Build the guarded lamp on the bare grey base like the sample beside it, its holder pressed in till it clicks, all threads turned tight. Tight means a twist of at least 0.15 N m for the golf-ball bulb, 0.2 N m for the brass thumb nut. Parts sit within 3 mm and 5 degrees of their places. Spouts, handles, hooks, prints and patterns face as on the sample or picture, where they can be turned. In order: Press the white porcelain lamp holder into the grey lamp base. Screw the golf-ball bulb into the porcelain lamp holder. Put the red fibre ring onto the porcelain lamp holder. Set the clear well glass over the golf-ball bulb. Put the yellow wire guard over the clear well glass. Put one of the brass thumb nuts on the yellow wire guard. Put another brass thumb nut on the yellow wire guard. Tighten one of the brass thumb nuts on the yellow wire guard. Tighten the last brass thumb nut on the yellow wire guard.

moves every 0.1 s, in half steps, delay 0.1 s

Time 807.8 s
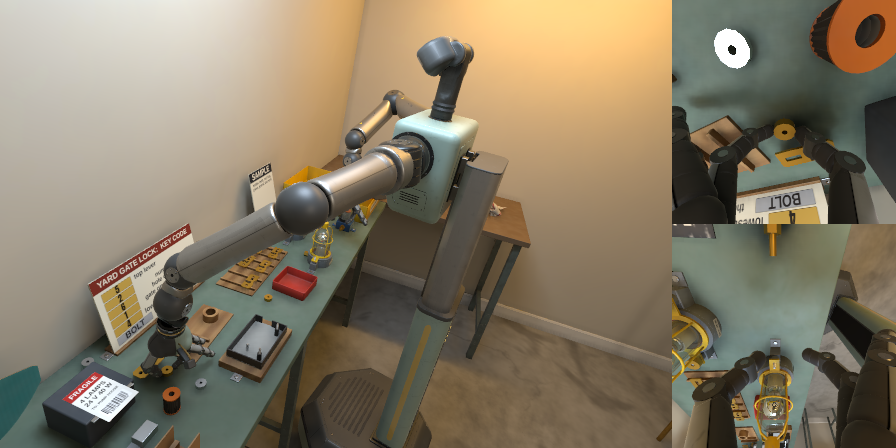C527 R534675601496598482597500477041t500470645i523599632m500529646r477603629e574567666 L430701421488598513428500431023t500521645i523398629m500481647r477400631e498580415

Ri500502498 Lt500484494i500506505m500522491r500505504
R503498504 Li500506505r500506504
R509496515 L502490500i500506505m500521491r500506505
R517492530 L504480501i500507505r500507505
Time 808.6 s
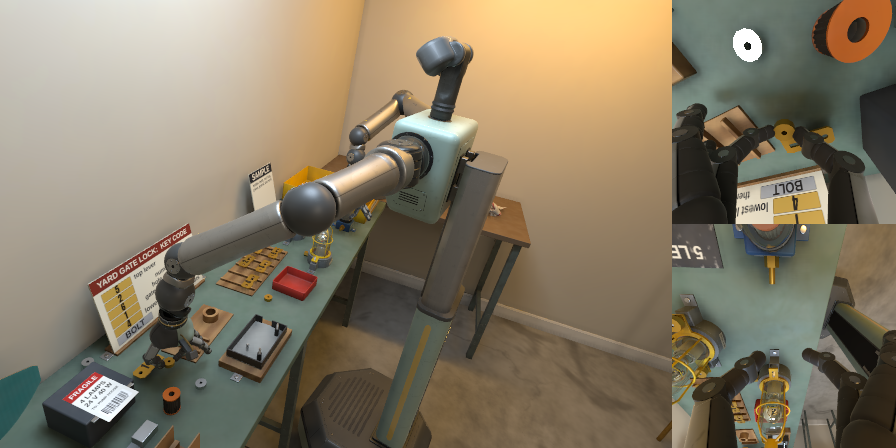C527 R538672611496599483597500477041t500470645i523603629m500529646r477603629e587566670 L432694423488598513428500431019t500519644i523412640m500483646r477414641e503578411

R524488549 L545436578500550500500i500507504r500504502
R515492530 L548444583500564500500i500506503
R507496515 L547450587500572498500r500504502
L549454589500572498500
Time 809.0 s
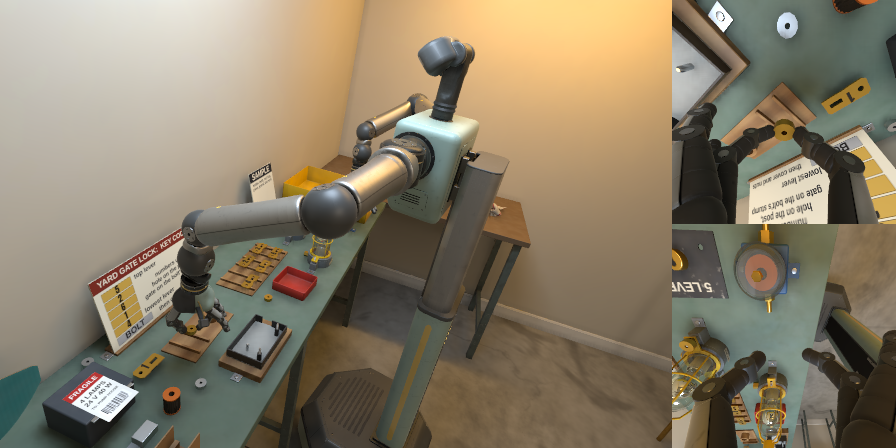C527 R543670621496598483597500477041t500470645i523603629m500529646r477603629e600567673 L441680439492598516408499461019t500519644i523420644m500483646r477417643e510576407

L552456591502572498500
L554456590502572500500
L554456590500572500500
L554456592500572498500
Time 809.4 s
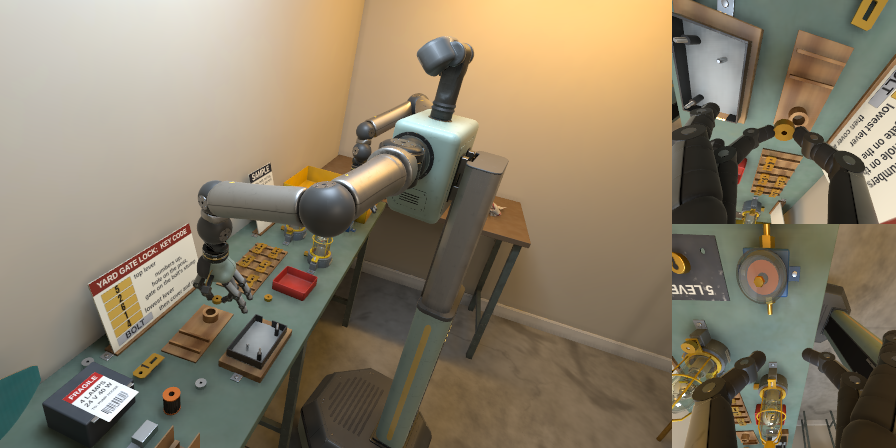C527 R543670622496599483597500477041t500470645i523603629m500529646r477603629e600567673 L452670458501598517401499515019t500519644i523421645m500483646r477421645e509575407

L552458593500572498500
L552458593502572500500
L554460592502572500500
L556464592500572498500e436488555
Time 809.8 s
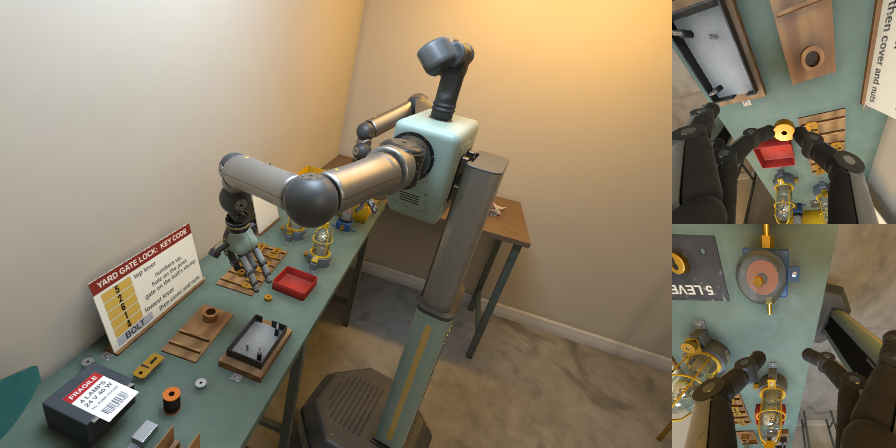C527 R543670622496599483597500477041t500470645i523603629m500529646r477603629e600567673 L463661478510599513424499565019t500519644i523421645m500483646r477421645e500574413

L554468594500570498500e431478570
L555470596500570500500e428462581
L557474596500572500500e429448595
L557476596500572500500e433434608
